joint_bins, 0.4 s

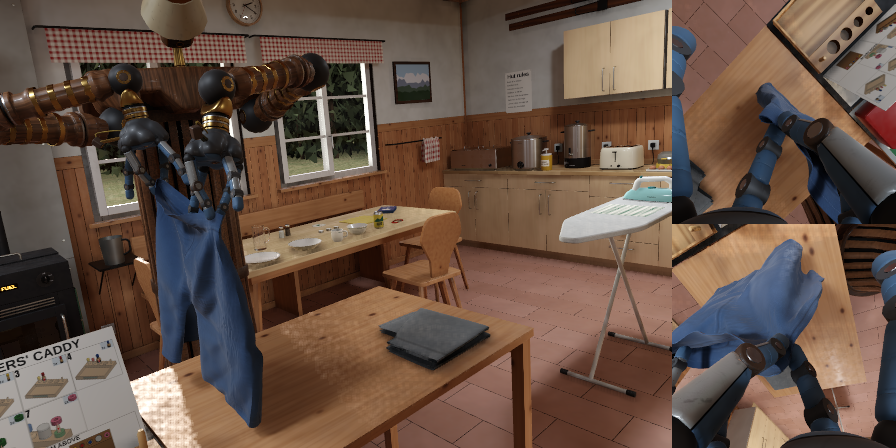R joints 70 90 -72 142 99 -94 -43, 461 -249 1370, 12 9 -99, -45 89 2, 0, tips 0 -6 181, 116 0 177, 1 12 183, -116 0 177. L joints 4 104 -103 75 99 -62 167, 776 -216 1326, 22 -26 -94, 7 -96 28, 0, tips 0 4 180, 116 0 177, -2 -12 184, -116 0 177. Torso joints 572. Base. Camera 1796 -564 1481, -82 53 -20, 56 82 -10

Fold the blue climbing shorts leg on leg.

140 124 123 127 120 126 129 0 128 128 128 128 128 128 128 128 128 128 128 128 118 129 127 122 115 133 135 0 128 128 128 128 128 128 128 128 128 128 128 128 128 128 128 128
